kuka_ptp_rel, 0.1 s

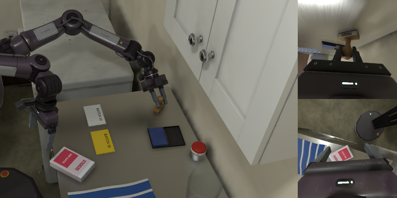R joints 154 -9 -135 86 -66 72 97, 443 -25 187, -10 -22 -97, -92 40 0, 110. L joints -58 120 29 61 -10 41 94, 679 500 50, 64 -37 -67, 50 87 0, 30. Torso joints 642. Camera 1123 -715 1217, -29 69 -67, 88 46 9

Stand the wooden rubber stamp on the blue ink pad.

R: PTP_REL {A1 0.15, A2 -0.53, A3 0.72, A4 0.57, A5 -0.19, A6 -0.83, A7 -2.78}
L: PTP_REL {A1 1.75, A2 0.31, A3 -0.25, A4 1.00, A5 -1.39, A6 -0.71, A7 0.49}
L: GRIP(24.5)
